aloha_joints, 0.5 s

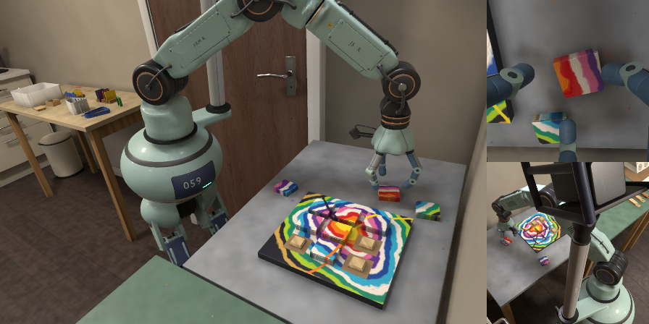R joints -33 48 77 -6 49 -43, 492 330 58, 1 0 -100, 18 98 0, 68, tips 0 -42 147, 36 21 147, -36 21 147. Torso joints 279. Base. Camera 856 -335 525, -74 48 -48, 59 80 -11
[-0.572, 0.843, 1.338, -0.101, 0.848, -0.757, 0.48, 0.000, -0.042, 0.147, 0.036, 0.021, 0.147, -0.036, 0.021, 0.147, 0.279, 0.000, 0.000, 0.000]

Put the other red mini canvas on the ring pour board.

[-0.583, 0.877, 1.331, -0.099, 0.813, -0.752, 0.48, 0.000, -0.042, 0.147, 0.037, 0.021, 0.147, -0.037, 0.021, 0.147, 0.279, 0.000, 0.000, 0.000]
